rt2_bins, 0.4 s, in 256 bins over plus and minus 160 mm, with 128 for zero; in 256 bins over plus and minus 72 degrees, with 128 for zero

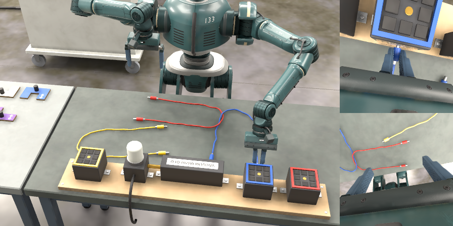R 382 -158 305, 0 0 -100, 0 -100 0, 110. L 619 280 57, 45 -1 -90, -1 -100 1, 14. Base. Camera 1658 128 1185, -75 -12 -65, -14 99 -2

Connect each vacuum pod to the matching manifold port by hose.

0 128 128 128 128 128 128 0 130 128 128 128 127 129 254 128 128 128
